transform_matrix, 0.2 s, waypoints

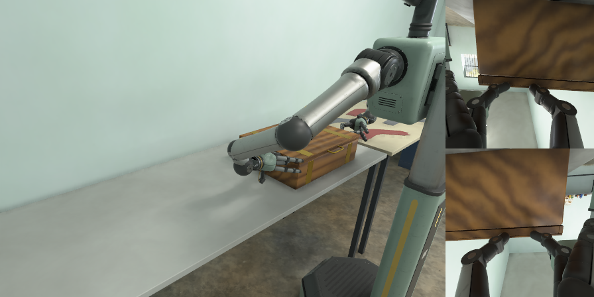R 365 -265 133, 0 99 -13, -100 0 -2, 35, tips 0 -27 145, 23 102 129, 0 26 146, -23 102 129. L 362 271 136, 1 -99 -13, 100 0 1, 33, tips 0 26 145, 23 -103 129, 0 -25 147, -23 -102 130. Base. Camera -361 1212 684, 70 -59 -41, -64 -77 2
right matrix: 0.016 -1.000 0.004 0.365 -0.132 0.002 0.991 -0.265 -0.991 -0.016 -0.132 0.133; gripper: 0.035; thumb: 0.000 -0.027 0.145; index: 0.023 0.102 0.129; middle: 0.000 0.026 0.146; ring: -0.023 0.102 0.129
left matrix: 0.005 1.000 0.006 0.362 0.133 0.005 -0.991 0.271 -0.991 0.005 -0.133 0.136; gripper: 0.033; thumb: 0.000 0.026 0.145; index: 0.023 -0.103 0.129; middle: 0.000 -0.025 0.147; ring: -0.023 -0.102 0.130
base: 0.000 0.000 0.000

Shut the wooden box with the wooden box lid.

right matrix: 0.015 -1.000 -0.002 0.364 -0.132 -0.004 0.991 -0.261 -0.991 -0.014 -0.132 0.132; gripper: 0.011; thumb: 0.000 -0.016 0.141; index: 0.023 0.095 0.135; middle: 0.000 0.011 0.142; ring: -0.023 0.096 0.134
left matrix: 0.002 1.000 0.001 0.360 0.133 0.001 -0.991 0.263 -0.991 0.002 -0.133 0.133; gripper: 0.043; thumb: 0.000 0.029 0.146; index: 0.023 -0.102 0.129; middle: 0.000 -0.032 0.149; ring: -0.023 -0.103 0.129
